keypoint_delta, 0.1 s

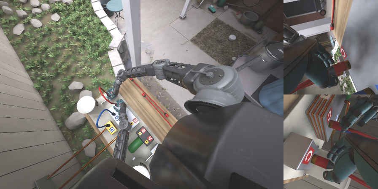R -294 787 261, -89 39 -22, 26 6 -96, 34, tips 15 22 124, 23 71 125, 6 71 125, -10 40 63. L -214 785 170, -80 43 41, -47 -3 -88, 35, tips 14 -21 124, 21 -72 125, 7 -70 125, -10 -40 63. Base. Camera 901, 0 95 31, 100 0 0

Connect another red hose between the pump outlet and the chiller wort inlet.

R511494504501502493501504503t500499500i500500500m500500500r500500503 L508493495505506503500505495t500500500i502501500m500500500r500500503 B500500500
